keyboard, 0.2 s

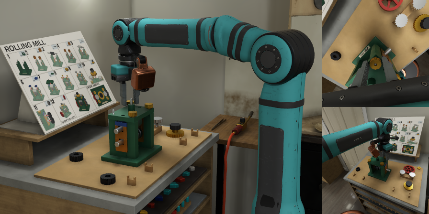R -101 402 1534, 0 100 0, 87 0 49, 33. Camera 576, 0 27 96, 100 0 0

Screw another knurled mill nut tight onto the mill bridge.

> d1 x33
